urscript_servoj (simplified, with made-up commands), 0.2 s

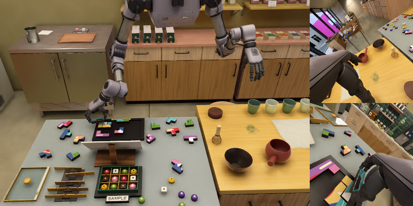R joints -13 22 90 -15 -79 99, 313 -521 55, 0 0 -100, -1 -100 0, 70, tips 15 3 124, 24 88 125, 5 89 125, -12 43 56, -28 40 50. L joints -1 22 137 17 -97 16, 419 321 311, 0 1 -100, -100 0 0, 96, tips 15 12 123, 26 -105 124, 5 -106 125, -16 -106 122, -40 -102 103. Torso joints 607. Base. Camera 1491 -407 953, -81 16 -57, 20 98 -1
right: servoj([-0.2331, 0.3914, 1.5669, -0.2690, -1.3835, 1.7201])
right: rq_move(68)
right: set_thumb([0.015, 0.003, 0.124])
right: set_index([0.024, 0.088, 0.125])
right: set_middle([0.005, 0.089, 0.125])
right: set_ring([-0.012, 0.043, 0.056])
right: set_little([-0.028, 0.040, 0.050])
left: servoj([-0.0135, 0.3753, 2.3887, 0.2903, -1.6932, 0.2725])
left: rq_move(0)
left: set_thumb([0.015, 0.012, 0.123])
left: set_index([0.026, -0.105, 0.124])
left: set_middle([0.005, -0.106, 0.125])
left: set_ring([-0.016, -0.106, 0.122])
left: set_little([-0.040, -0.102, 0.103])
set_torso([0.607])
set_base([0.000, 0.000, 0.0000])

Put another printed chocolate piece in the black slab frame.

right: servoj([-0.2178, 0.2925, 1.5896, -0.3437, -1.5024, 1.8093])
right: rq_move(107)
right: set_thumb([0.016, 0.013, 0.124])
right: set_index([0.024, 0.083, 0.126])
right: set_middle([0.005, 0.084, 0.125])
right: set_ring([-0.012, 0.043, 0.055])
right: set_little([-0.027, 0.040, 0.051])
left: servoj([-0.0128, 0.3724, 2.3885, 0.2893, -1.6937, 0.2712])
